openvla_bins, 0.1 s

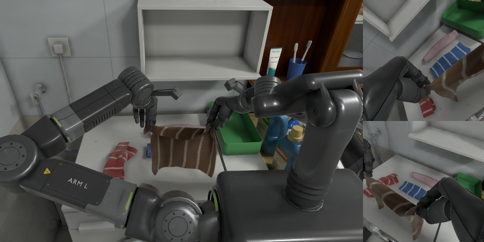R 94 13 877, -49 78 40, -25 -56 79, 0, tips 15 37 125, 20 51 126, 4 50 126, -13 47 122, -28 49 109. L -98 13 866, -3 82 57, -7 57 -82, 0, tips 14 -36 125, 22 -51 126, 4 -50 126, -12 -47 122, -28 -49 110. Base. Camera 786, 3 -82 -58

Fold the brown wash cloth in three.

128 134 131 128 128 128 0 128 128 128 128 128 128 128 128 128 128 128 128 128 128 128 128 134 132 127 128 128 0 128 128 128 128 128 128 128 128 128 128 128 128 128 128 128 128 128 128
